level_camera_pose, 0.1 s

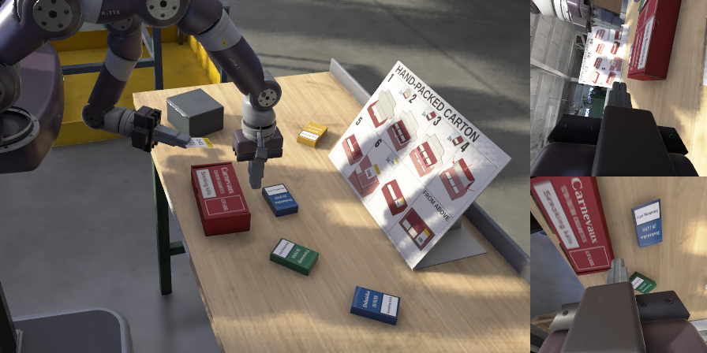R 32 751 961, 1 100 0, 96 -1 26, 0. L -138 763 1114, 95 11 -28, -13 99 -6, 0. Base. Camera 858, 4 61 79, 100 -7 0
R508688490501600500596499526000 L466691528595511472487599494000 B500500500

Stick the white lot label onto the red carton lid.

L471692515593512466486599495000
